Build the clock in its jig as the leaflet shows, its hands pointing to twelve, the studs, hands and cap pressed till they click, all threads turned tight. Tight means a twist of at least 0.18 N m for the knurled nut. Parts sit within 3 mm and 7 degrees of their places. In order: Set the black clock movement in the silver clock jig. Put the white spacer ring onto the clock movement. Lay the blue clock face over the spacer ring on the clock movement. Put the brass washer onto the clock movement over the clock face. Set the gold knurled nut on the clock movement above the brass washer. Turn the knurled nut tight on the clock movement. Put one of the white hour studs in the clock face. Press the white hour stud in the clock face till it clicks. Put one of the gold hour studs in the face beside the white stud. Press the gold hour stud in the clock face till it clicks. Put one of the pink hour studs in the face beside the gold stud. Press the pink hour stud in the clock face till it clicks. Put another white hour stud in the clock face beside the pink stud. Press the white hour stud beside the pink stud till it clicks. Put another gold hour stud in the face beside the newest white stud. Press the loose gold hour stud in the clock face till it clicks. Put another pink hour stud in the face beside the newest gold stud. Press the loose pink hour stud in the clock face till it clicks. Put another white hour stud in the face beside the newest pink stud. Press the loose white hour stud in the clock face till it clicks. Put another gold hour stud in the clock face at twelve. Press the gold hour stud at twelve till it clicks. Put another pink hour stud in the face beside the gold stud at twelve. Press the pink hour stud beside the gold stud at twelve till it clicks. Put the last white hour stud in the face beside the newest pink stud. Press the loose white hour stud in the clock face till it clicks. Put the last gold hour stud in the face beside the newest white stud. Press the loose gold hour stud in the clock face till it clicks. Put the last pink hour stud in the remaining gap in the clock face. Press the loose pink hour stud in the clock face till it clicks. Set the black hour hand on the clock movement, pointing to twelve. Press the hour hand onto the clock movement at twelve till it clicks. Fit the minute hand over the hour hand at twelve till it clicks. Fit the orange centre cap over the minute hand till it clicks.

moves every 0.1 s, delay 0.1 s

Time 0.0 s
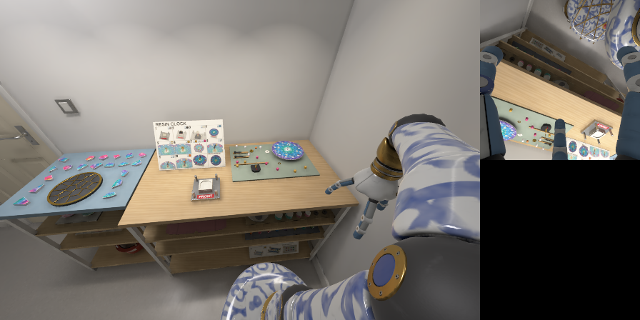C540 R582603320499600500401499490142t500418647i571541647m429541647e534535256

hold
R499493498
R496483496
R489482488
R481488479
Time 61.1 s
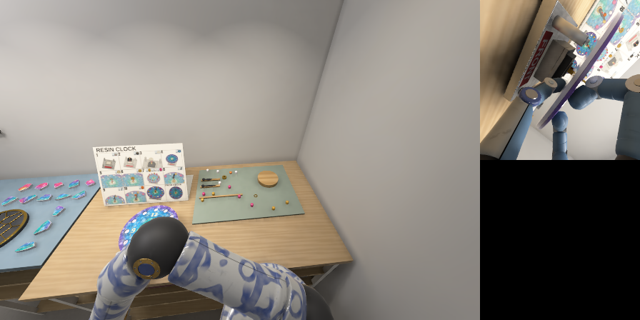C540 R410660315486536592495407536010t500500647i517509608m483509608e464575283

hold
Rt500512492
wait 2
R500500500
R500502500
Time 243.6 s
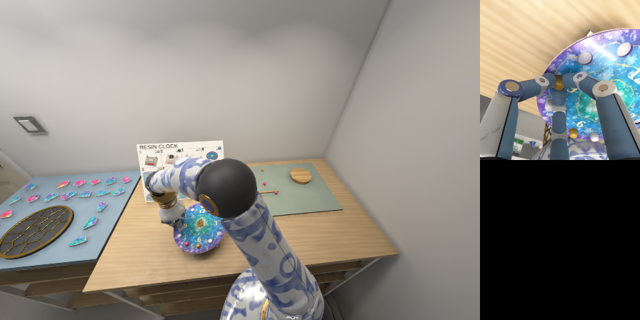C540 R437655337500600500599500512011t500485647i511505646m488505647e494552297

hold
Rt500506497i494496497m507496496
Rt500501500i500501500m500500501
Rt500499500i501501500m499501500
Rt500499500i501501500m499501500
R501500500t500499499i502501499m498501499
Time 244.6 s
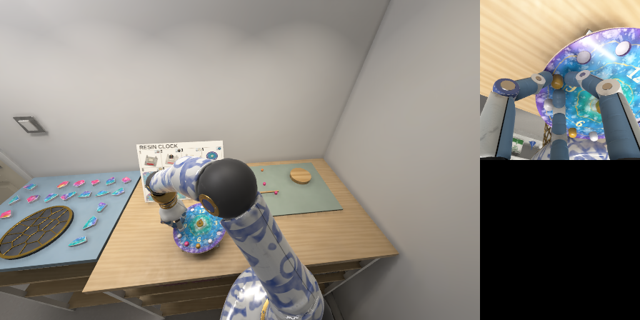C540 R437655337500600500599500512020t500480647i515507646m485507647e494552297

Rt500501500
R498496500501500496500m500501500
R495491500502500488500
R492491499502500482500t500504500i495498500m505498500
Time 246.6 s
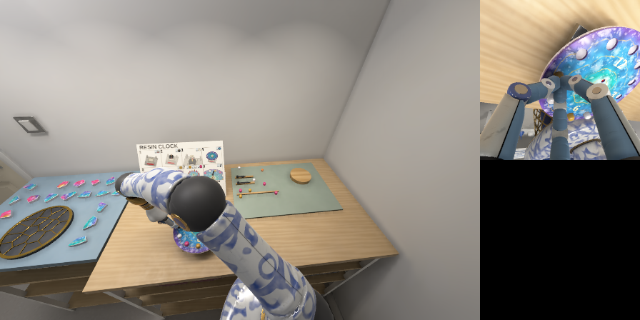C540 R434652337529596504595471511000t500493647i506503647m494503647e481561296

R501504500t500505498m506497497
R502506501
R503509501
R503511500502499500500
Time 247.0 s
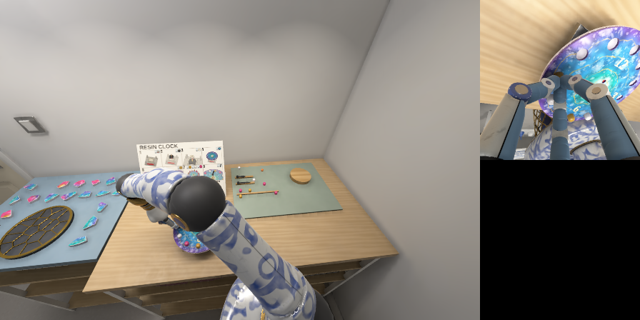C540 R434653337529596504595471511000t500493647i506503647m494504647e480561296

R503511499506499500500t500507497i491495495m509495496
R504512500504499502500m509495496
R504513502496500506500t500507496
R504514504490501504500
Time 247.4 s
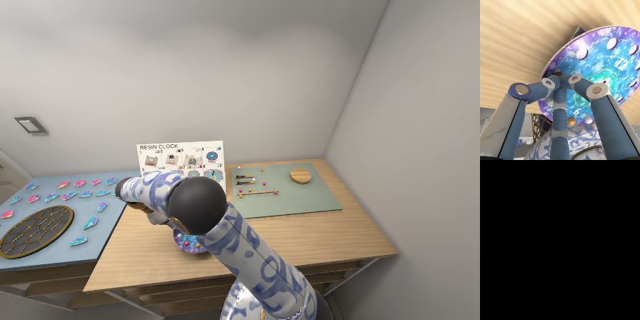C540 R434653337526596509596473511000t500493647i507503647m494503646e481559295

R503514504489502496500
R502515503492502492500
hold
R503514501498500498500
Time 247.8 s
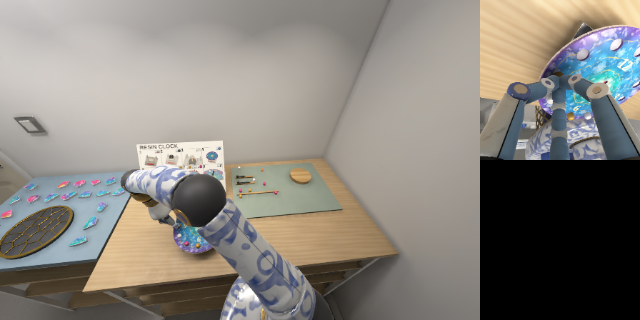C540 R435653337529596497595472512000t500492647i506502646m493502647e480563299

hold
hold
R501505499504499500500
R499496499508499501500t500507497
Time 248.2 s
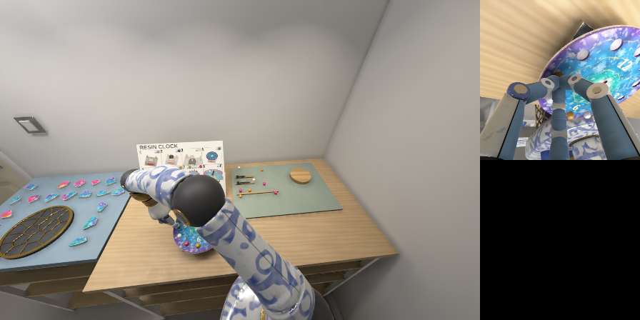C540 R434653337529595496595471513000t500492647i506502646m493502647e479564300

R504483503506498501500t500502498i496499497m504499497
R513472509502498501500t500493499i505504499m495504499
R527475519499496502500t500488500i511507500m489507500
R539484527498494503500t500488500i511507500m489507500
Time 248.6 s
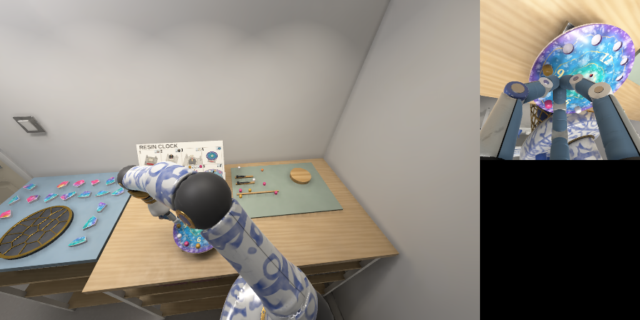C540 R438645340528596504595472514004t500489646i508504646m492504646e483559296

R545491532497493503500
R547495533497492503500
R546501532498492503500
R546506531498493503500
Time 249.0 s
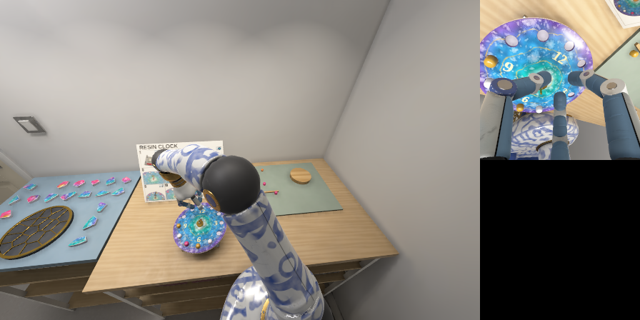C540 R457642353523597502594478525025t500479646i518510646m482510646e496552299

R546510531498493504500
R546511532498493504500
R546511531499493503500
R545512531499492503500
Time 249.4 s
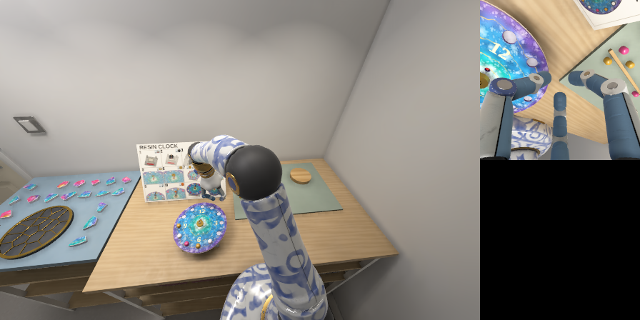C540 R476646367516599502592484536026t500479646i518510646m482510646e505550304

R546512532499492503500
R545512532499493504500
R545512531499493504500
R546512531499492503500
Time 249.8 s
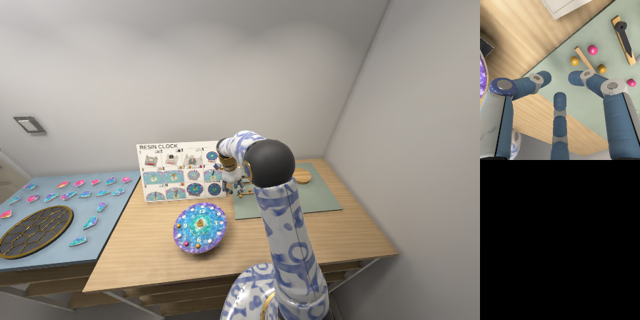C540 R495651380511599501588490546026t500479646i518510646m482510646e513551311

R546512532499492503500e525512524
R546512532499493504500
R545512531500493504500
R545512531500493504500
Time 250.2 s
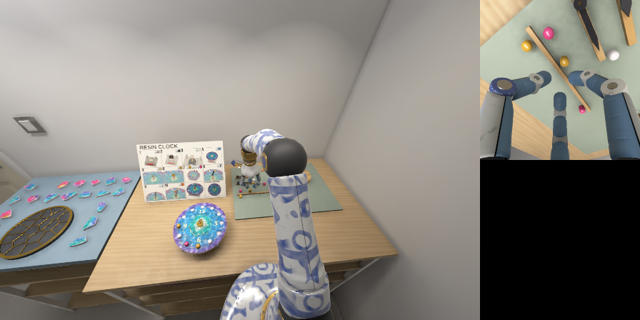C540 R515657394505600500583496556026t500479646i518510646m482510646e523557321

R546512531500492504500
R543511529500493503500
R526507518500496502500
hold
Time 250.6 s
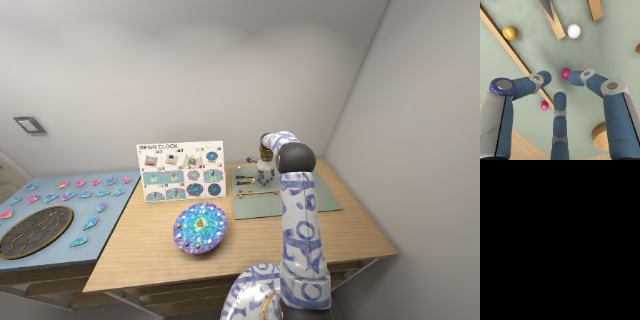C540 R533661406500600499577500564026t500479646i518510646m482510646e534566331

R500500500
hold
R500501500
R499507501
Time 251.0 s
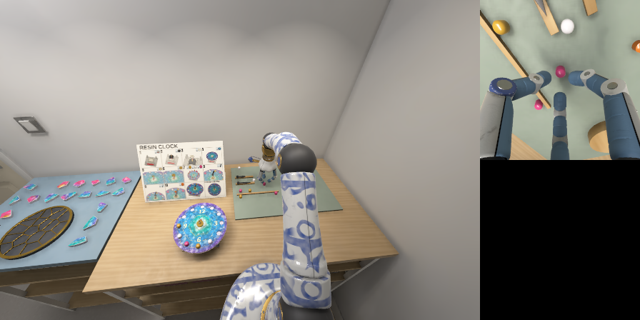C540 R533662407500600500577500564026t500479646i518510646m482510646e535568332

R499513501
R500513501
R500510500
R500509500
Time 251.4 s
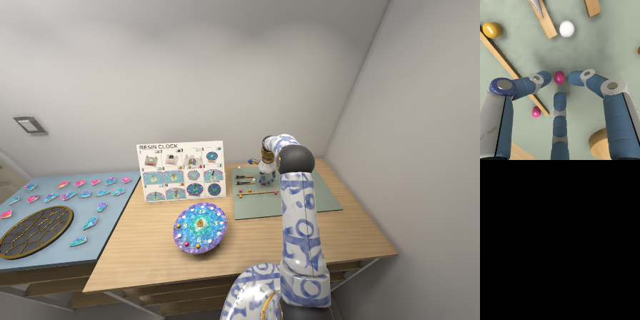C540 R533666407500600500577500564026t500479646i518510646m482510646e535570334

R500509500
hold
hold
hold
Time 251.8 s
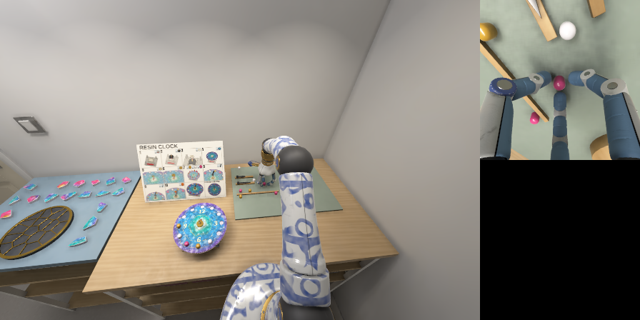C540 R533669407500600500577500564026t500479646i518510646m482510646e535571335

Rt500504500i496498500m504498500
hold
Rt500504500i496498500m504498500
Rt500504500i496498500m504498500
Rt500504500i496498500m504498500
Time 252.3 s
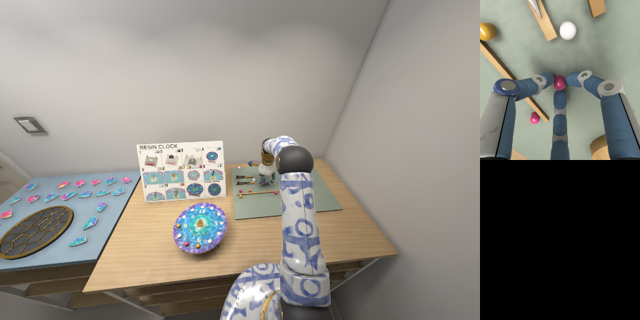C540 R533669407500600500577500564018t500483646i515509646m485509646e535571335

Rt500504500i496497500m504498500
Rt500501500i499499500m501499500
Rt500504498i494496497m506496497
Rt500508495i489494493m511493493
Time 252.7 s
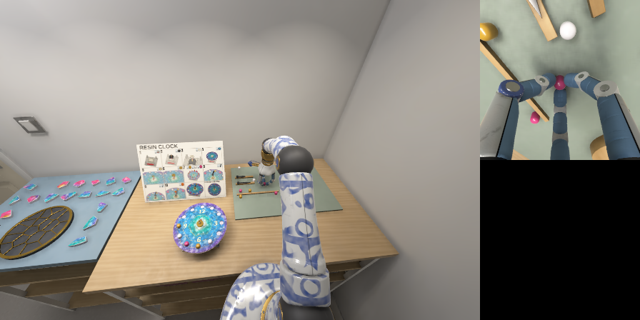C540 R533669407500600500577500564013t500485647i513507647m487508647e535571335

Rt500511494i486492491m514492491
Rt500510495i487493492
Ri488493493m512493493
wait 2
R496487498
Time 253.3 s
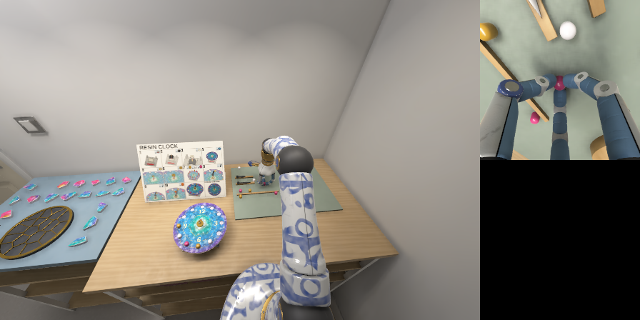C540 R533669407500600500577500564011t500486646i511506646m489507646e535571335

R491474495500501500500
R477472486500504500500
R464479478500506500500
R456484473500508500500
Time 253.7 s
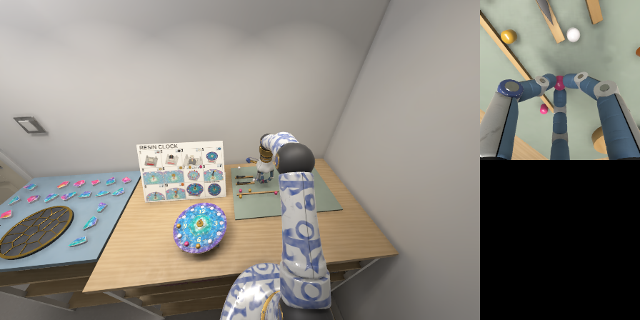C540 R528661405500600500578500562011t500486646i511506646m489507646e532566331

R454485472500508500500
R454486472499508500500
R454487472499508500500
R454488472500508500500
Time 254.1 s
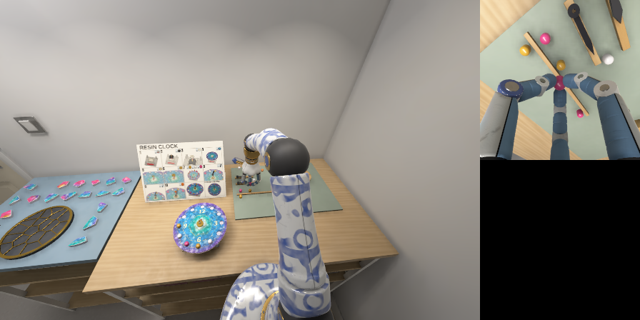C540 R510655393500600500585500553011t500486646i511506646m489507646e524557321

R454489472500508500500
R454491472499508500500
R454493472499508501500
R454495471500508501500
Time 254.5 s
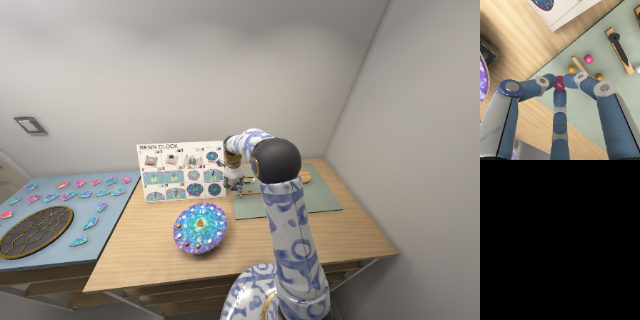C540 R490650381501600500591499542011t500486646i511506646m489507646e516552313

R453496471500508500500
R453497471500508500500e485500490
R453499472500508501500
R453500471500508501500
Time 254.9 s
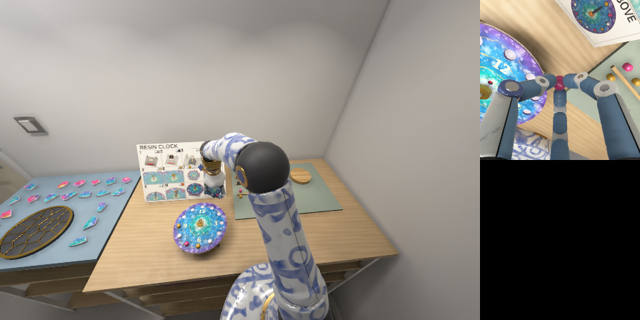C540 R470648368501600500595499531011t500486646i511506646m489507646e509550307

R453501471499508500500
R453502471499508500500
R455503472500507501500
R462507477500506501500
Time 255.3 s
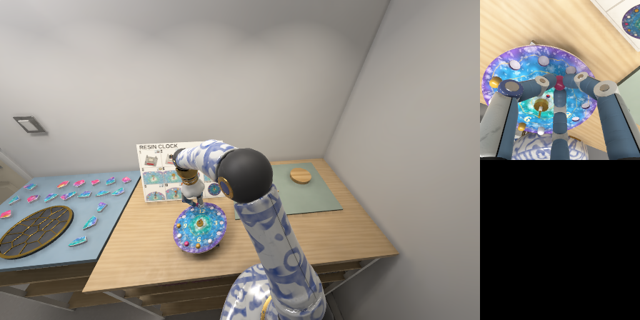C540 R450649356501600500598499519011t500486646i511506646m489507646e500551303

R471510482500505501500
R484509490
hold
R501500500500500500500
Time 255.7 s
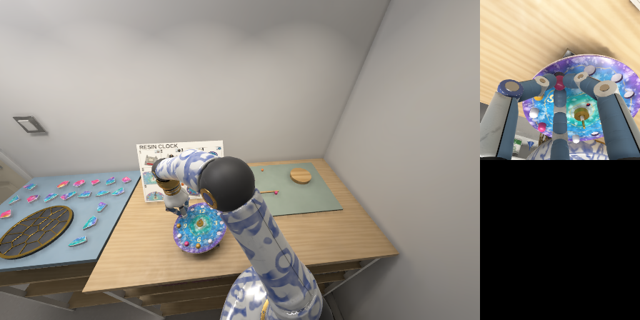C540 R438652348500600500599500512011t500486646i511506646m489507646e494554301

hold
hold
R501502501
R502505501
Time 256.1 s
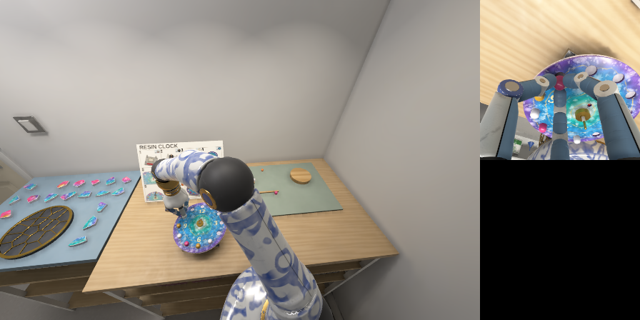C540 R437652348500600500599500512011t500486646i511506646m489507646e493554301

R501506500
R500505500
R500503500
hold
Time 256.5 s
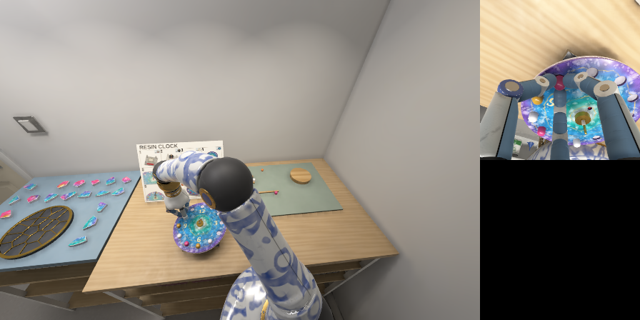C540 R438654348500600500599500512011t500486646i511506646m489507646e493555302

R502500500
R503500500
hold
Ri487495493m512492493
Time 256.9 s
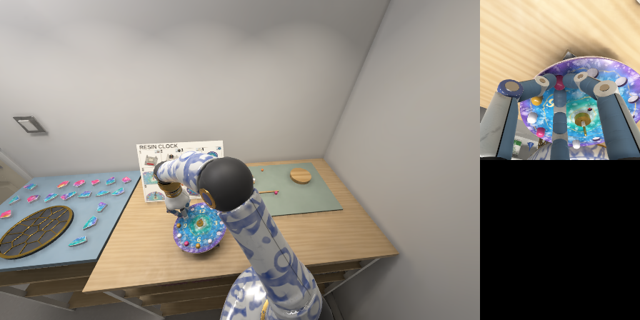C540 R438655348500600500599500513011t500486646i511506646m489506646e493555302

R502500500
hold
Rt500507497i491496495m509495495
Rt500503499i497498499m503498499
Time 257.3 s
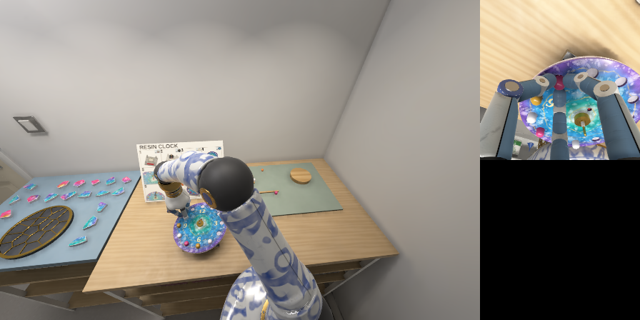C540 R438655348500600500599500512011t500486646i511506646m488506646e493555302

Rt500499500i501500500m500501500
Ri501501500m499501500
Rt500499499i501502499m498501499
Rt500499500i502502500m498501500
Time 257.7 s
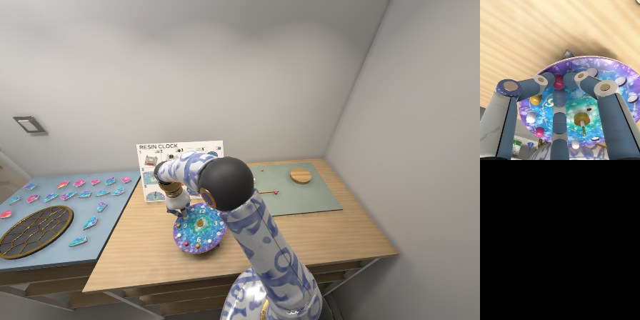C540 R439655348500600500599500512014t500483647i513506646m487507646e493555302

Rt500497499i503502500m497502500
Rm497502500
Rt500498499
Ri502501500m498501500
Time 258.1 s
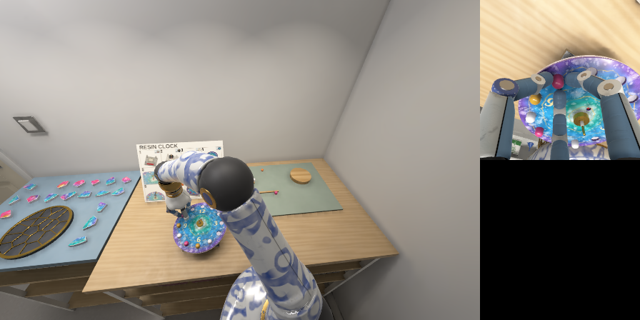C540 R439655348500600500599500512020t500480646i515509646m484509646e493555302

R499499500500500499500t500500501
R497494500501500492500t500500501m499501501
R494490500502500484500i499499501m501500501
R491492499503500480500t500504500i497498500m504498500
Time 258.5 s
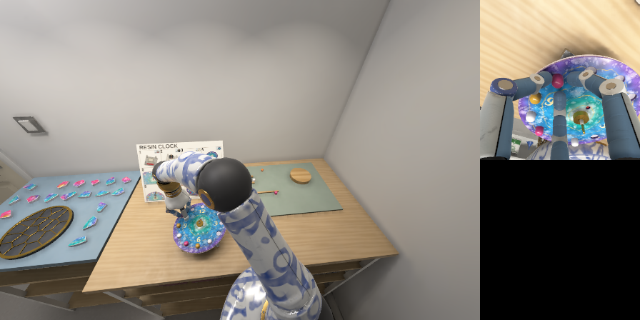C540 R438654348505600500599495512023t500480646i516510646m483509646e491556301

R491496500503500481500t500505500m504498500
R495499500502500488500t500501499i499499499m502499499
Rt500509496i488493494m512493494
Rt500501500i499500500m501500500
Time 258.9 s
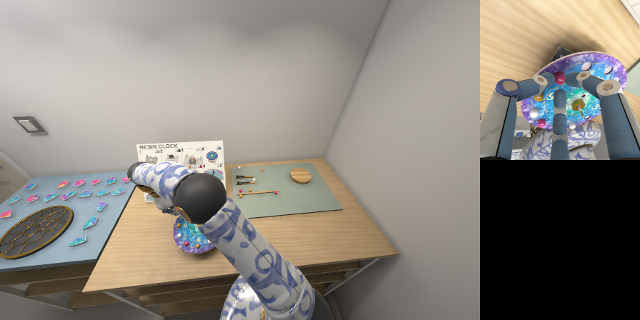C540 R436651348529596504595471512016t500484646i514508646m486508646e480565301

Rt500506498i492496496m508495496
Rt500497502i504502503m497502503
Rt500501502i500500503m500500503
Rt500501502m500500503
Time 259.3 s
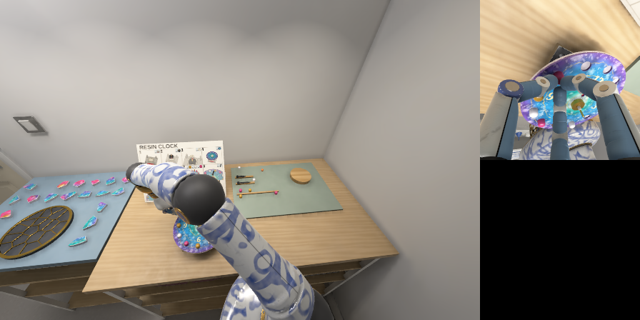C540 R436651348529596504595471512006t500487645i509505645m491505645e480565301

Rt500504501i497499501m503498501
Rt500505500i495497500m505497500
Rt500505500i495497500m505497500
Rt500505500i496497500
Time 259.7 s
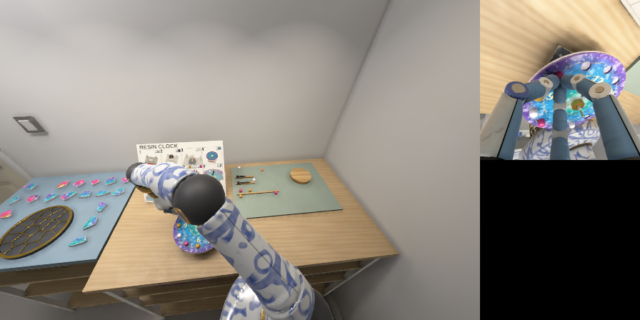C540 R436651348529596504595471512001t500491647i508504647m493504648e480565301

Rt500514492i483490488m518490487
R500501500t500511494i487492491m514492491
R501503500t500505497i493496496m507496496
R501504500t500505498
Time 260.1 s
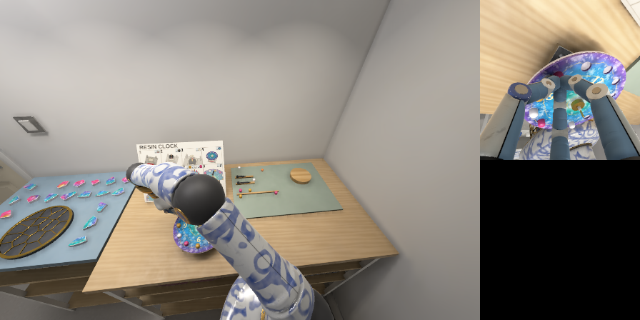C540 R436652348529596504595471512000t500493647i506503647m494503647e480565301

R502505500t500504498i494496497
R502508501m507497497
R503510501
R503511501504500501500
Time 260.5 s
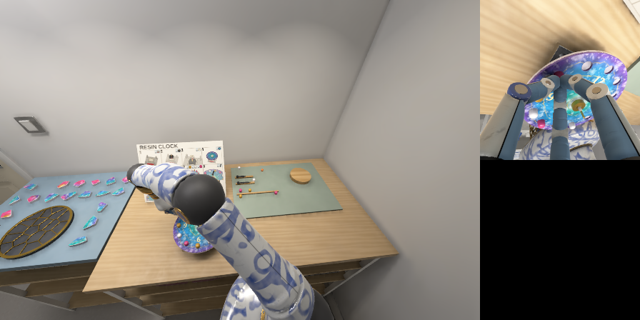C540 R436652348529596504595471512000t500492647i507503648m495503647e479565301

R503512500506499502500m506497497
R503513501501500504500t500507496i491495494m509495495
R504514503493501505500i490495495
R503514504490501500500m509495496
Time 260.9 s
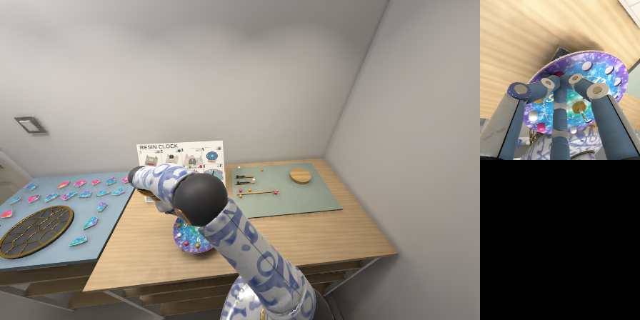C540 R437653348525597507596475511000t500493647i507503647m495503646e481562300

R502515504490501494500t500508497m510495496
R501515503493501494500
R502515502497501497500
hold
